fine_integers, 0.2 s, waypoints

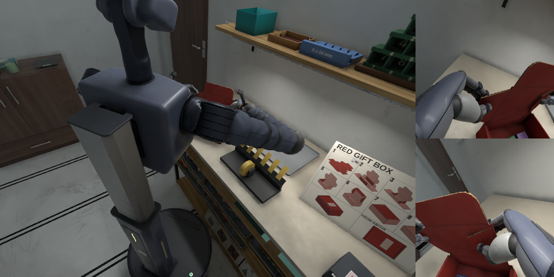R 608 -84 162, 6 85 -53, 100 -7 0, 2, tips 15 37 123, 24 55 125, 6 54 124, -11 43 56, -22 42 51. L 621 117 162, -6 -86 -51, -100 7 0, 0, tips 15 -40 124, 22 -53 125, 5 -51 125, -10 -43 56, -22 -42 50. Base. Camera -355 -392 807, 68 30 -67, 42 -91 2
60770,-8403,16230,-16758,-15552,-9278,222,1509,3687,12331,2411,5463,12489,557,5357,12384,-1059,4296,5565,-2213,4162,5093,62092,11715,16239,15312,-16378,8716,0,1452,-4045,12371,2201,-5302,12480,542,-5142,12517,-1008,-4342,5552,-2197,-4181,5037,0,0,0

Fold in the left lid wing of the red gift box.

60779,-8363,16058,-16766,-15561,-9269,0,1500,6589,10999,2011,3663,11589,490,3850,11480,-1079,4312,5516,-2171,4163,5106,61950,11852,16114,16028,-15886,8945,0,2012,-7412,10529,1984,-3734,11727,479,-3346,11418,-1021,-4370,5539,-2158,-4182,5032,-4,0,-1
